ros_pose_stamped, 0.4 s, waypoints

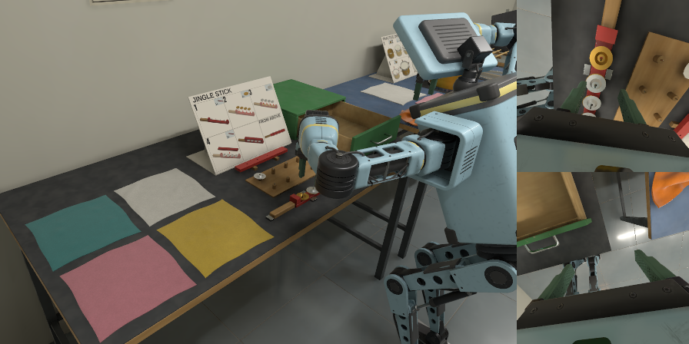R 394 -285 230, 0 0 -100, 0 -100 0, 110. L 399 383 67, 0 0 -100, 100 5 0, 58. Base. Camera -328 1261 749, 64 -57 -51, -65 -76 3
right_pose: {position: {x: 0.3938, y: -0.2849, z: 0.2296}, orientation: {x: -1.000, y: 0.000, z: -0.001, w: 0.000}}
right_gripper: {position: 0.1100}
left_pose: {position: {x: 0.3989, y: 0.3830, z: 0.0672}, orientation: {x: 0.688, y: 0.726, z: 0.001, w: 0.001}}
left_gripper: {position: 0.0581}
base: {forward: 0.0000, left: 0.0000, turn_left: 0.000}

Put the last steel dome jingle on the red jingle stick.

right_pose: {position: {x: 0.3943, y: -0.2847, z: 0.2295}, orientation: {x: -1.000, y: 0.000, z: 0.000, w: 0.000}}
left_pose: {position: {x: 0.5382, y: 0.4501, z: 0.0721}, orientation: {x: 0.688, y: 0.726, z: 0.003, w: 0.004}}
